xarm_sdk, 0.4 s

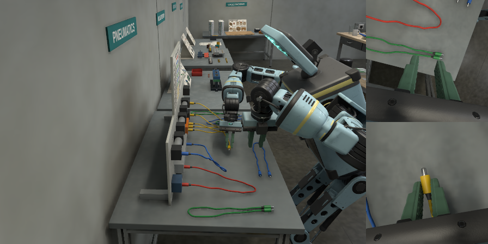R 454 19 52, 7 50 -86, 99 -12 1, 13. L 407 416 277, 2 -25 -97, -100 -5 -1, 26. Base. Camera 595 1331 761, 6 -91 -40, -100 -6 -2
right.set_servo_cartesian([454.4, 19.0, 52.4, 179.6, -30.4, 83.4])
right.set_gripper_position(103)
left.set_servo_cartesian([407.2, 416.0, 277.2, -179.5, -14.6, -87.1])
left.set_gripper_position(198)
base.move(0.0, 0.0, 0.0)

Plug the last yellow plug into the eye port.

right.set_servo_cartesian([463.4, -27.4, 150.5, 180.0, -30.4, 74.1])
right.set_gripper_position(0)
left.set_servo_cartesian([407.1, 415.9, 277.3, -179.5, -14.6, -87.1])
base.move(-0.1, 0.0, 0.0)
